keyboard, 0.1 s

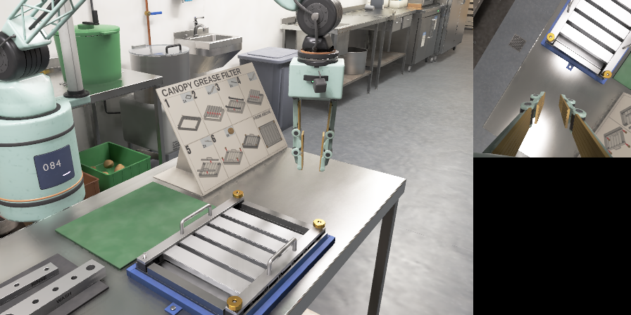R 183 434 962, 1 100 -2, -98 1 21, 40. Base. Camera 1422, 0 41 91, 100 0 0

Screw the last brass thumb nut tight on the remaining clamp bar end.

> d1 w27 q9
